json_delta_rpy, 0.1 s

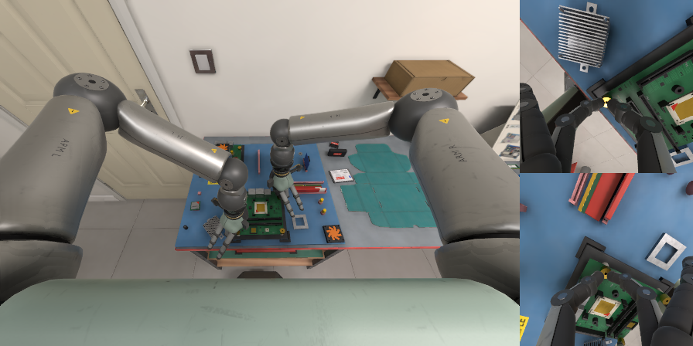R 471 -81 63, -9 -5 -100, -81 -57 10, 3, tips 0 -13 146, 23 102 129, 0 8 146, -23 103 129. L 327 84 62, -6 6 -100, 77 -64 -8, 3, tips 0 11 144, 23 -102 130, 0 -10 147, -23 -103 129. Base. Head 0 54. Camera 126 0 694, 58 0 -81, 0 -100 0

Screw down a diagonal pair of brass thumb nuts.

{"right": {"position": {"x": 0.3, "y": -0.4, "z": 0.1}, "rotation": {"roll": 0.1, "pitch": 0.2, "yaw": -12.4}, "grip": 0.06}, "left": {"position": {"x": 0.6, "y": -0.4, "z": 0.0}, "rotation": {"roll": -0.1, "pitch": -0.1, "yaw": -12.4}, "grip": 0.07, "thumb": {"thumb_x": 0.0, "thumb_y": 1.2, "thumb_z": 0.4}}}
